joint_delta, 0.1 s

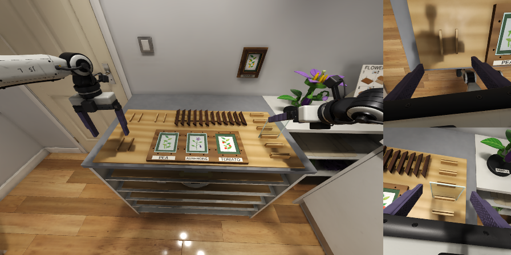R joints 116 73 -121 111 -117 48 -131, 582 -374 161, 69 2 -72, 2 -100 -1, 116. L joints 113 47 -123 77 -68 84 29, 512 355 124, -10 -1 -99, 11 -99 0, 115. Torso joints 387. Base. Head 3 43. Camera 153 4 502, 73 3 -68, 4 -100 0

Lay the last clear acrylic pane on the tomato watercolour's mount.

R497496499499494499505500 B500500500
